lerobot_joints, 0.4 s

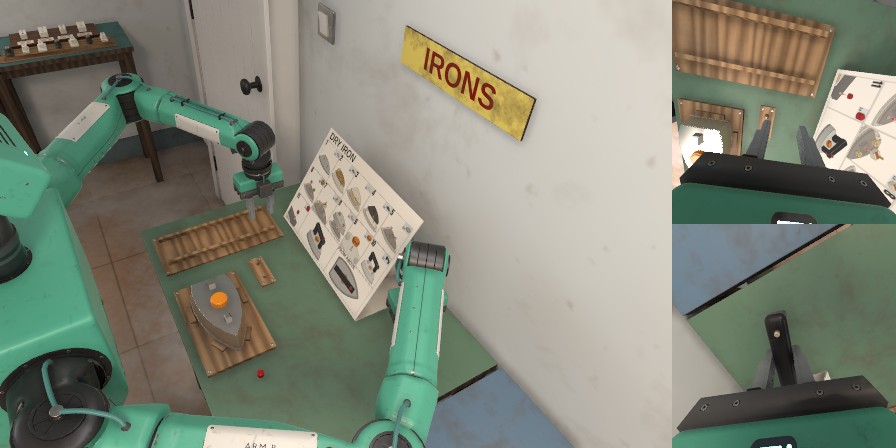R joints 85 37 -83 83 -95 92 -26, 680 -222 94, 1 0 -100, -95 31 -1, 25. L joints 99 49 -96 110 95 -89 -31, 548 231 139, 0 1 -100, 100 -2 0, 39. Torso joints 582. Base. Camera 201 -642 936, 41 62 -67, 85 -52 4
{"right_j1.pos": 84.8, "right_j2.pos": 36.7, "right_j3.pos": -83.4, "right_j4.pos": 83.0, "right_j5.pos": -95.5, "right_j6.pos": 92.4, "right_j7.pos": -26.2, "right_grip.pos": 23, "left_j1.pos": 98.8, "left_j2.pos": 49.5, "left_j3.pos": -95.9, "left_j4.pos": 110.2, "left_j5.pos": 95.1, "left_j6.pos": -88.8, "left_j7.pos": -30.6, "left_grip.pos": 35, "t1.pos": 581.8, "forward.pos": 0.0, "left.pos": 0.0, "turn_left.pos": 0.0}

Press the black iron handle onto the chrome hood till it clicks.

{"right_j1.pos": 85.3, "right_j2.pos": 48.2, "right_j3.pos": -83.2, "right_j4.pos": 108.0, "right_j5.pos": -92.4, "right_j6.pos": 93.9, "right_j7.pos": -16.3, "right_grip.pos": 11, "left_j1.pos": 99.0, "left_j2.pos": 49.4, "left_j3.pos": -95.8, "left_j4.pos": 110.1, "left_j5.pos": 95.3, "left_j6.pos": -89.1, "left_j7.pos": -30.7, "left_grip.pos": 35, "t1.pos": 579.2, "forward.pos": 0.0, "left.pos": 0.0, "turn_left.pos": 0.0}
